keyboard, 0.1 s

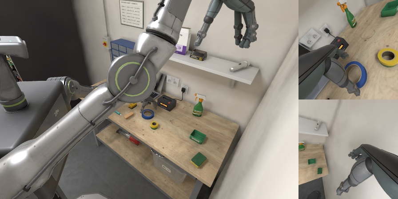R 219 136 494, 0 100 0, 99 0 11, 114, tips 18 -13 147, 25 124 148, 5 125 149, -15 125 145, -33 123 122. L 16 882 1051, 0 100 -1, -90 0 -44, 114, tips 18 13 147, 28 -123 149, 8 -125 149, -12 -48 78, -26 -47 70. Camera 957, 1 59 81, 100 -2 0

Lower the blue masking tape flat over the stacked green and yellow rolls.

L> a1 f2 w1
